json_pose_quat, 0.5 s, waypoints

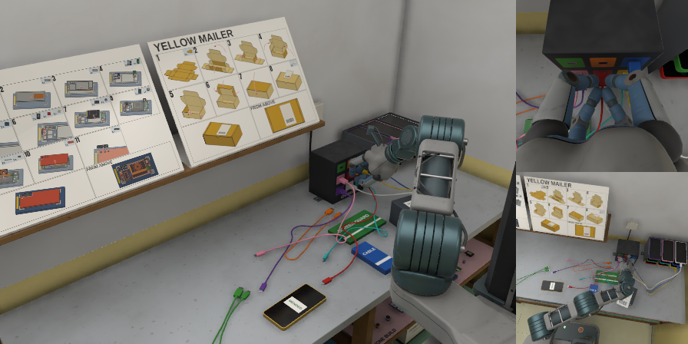R -362 -638 95, -1 -70 -71, -70 52 -50, 12, tips 0 -20 158, 21 0 158, 0 11 157, -11 0 157. Base. Camera 764 232 854, -56 -68 -47, -77 64 -1
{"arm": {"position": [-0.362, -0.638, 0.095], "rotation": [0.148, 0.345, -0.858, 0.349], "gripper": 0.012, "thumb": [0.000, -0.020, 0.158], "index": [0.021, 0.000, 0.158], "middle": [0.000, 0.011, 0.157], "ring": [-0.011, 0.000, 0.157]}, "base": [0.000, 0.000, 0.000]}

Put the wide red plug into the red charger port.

{"arm": {"position": [-0.360, -0.641, 0.095], "rotation": [0.151, 0.350, -0.852, 0.358], "gripper": 0.025, "index": [0.020, 0.000, 0.157], "middle": [0.000, 0.025, 0.157], "ring": [-0.026, 0.000, 0.157]}}
